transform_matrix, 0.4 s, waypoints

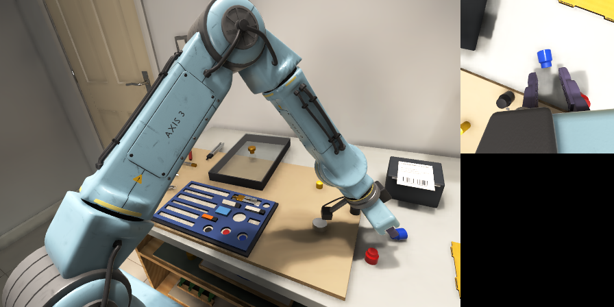R 545 -327 46, 30 -49 -82, -84 -53 1, 32. Base. Camera 16 -303 499, 72 50 -48, 51 -85 -12
matrix: 0.446 -0.845 0.296 0.545 -0.691 -0.535 -0.486 -0.327 0.569 0.012 -0.822 0.046; gripper: 0.032
base: 0.000 0.000 0.000

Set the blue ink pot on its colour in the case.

matrix: 0.451 -0.841 0.298 0.557 -0.693 -0.541 -0.477 -0.349 0.562 0.008 -0.827 0.020
